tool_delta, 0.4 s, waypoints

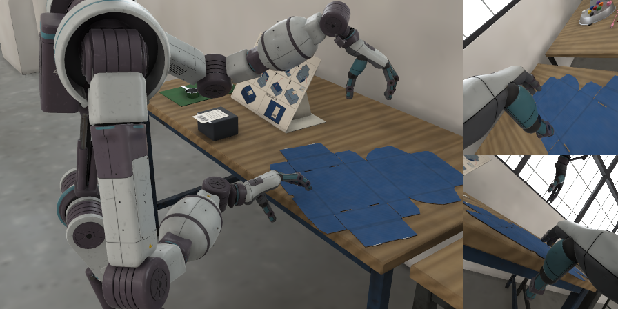R 154 938 1475, 65 73 21, 69 -68 23, 119, tips 21 -14 152, 30 130 154, 6 130 154. L 407 654 1629, 0 100 1, -100 0 3, 95, tips 22 0 153, 30 -115 155, 6 -116 154. Base. Camera 1741, -1 47 88, 100 2 0

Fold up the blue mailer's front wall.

R500491511500500500500t500500500i500500500m500500500 L503516533500500535474t500488500i500511500m500512500 B500500500
